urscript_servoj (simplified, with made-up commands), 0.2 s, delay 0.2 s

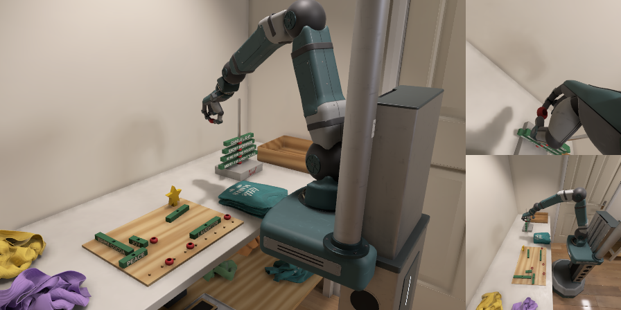R joints 21 14 108 15 -12, 595 -198 1020, 6 -15 -99, 98 -20 9, 9, tips 19 29 107, 18 63 108, 7 44 64. Torso joints 569. Base. Camera -283 837 1371, 57 -75 -33, -80 -61 0
servoj([0.3686, 0.2417, 1.8872, 0.2655, -0.2049])
rq_move(231)
set_thumb([0.019, 0.029, 0.107])
set_index([0.018, 0.063, 0.108])
set_middle([0.007, 0.044, 0.064])
set_torso([0.569])
set_base([0.000, 0.000, 0.0000])

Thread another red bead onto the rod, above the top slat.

servoj([0.5107, 0.3565, 1.6087, 0.4572, -0.1908])
rq_move(241)
set_thumb([0.019, 0.031, 0.106])
set_index([0.019, 0.058, 0.106])
set_middle([0.007, 0.045, 0.065])
set_base([0.000, 0.000, -0.0004])
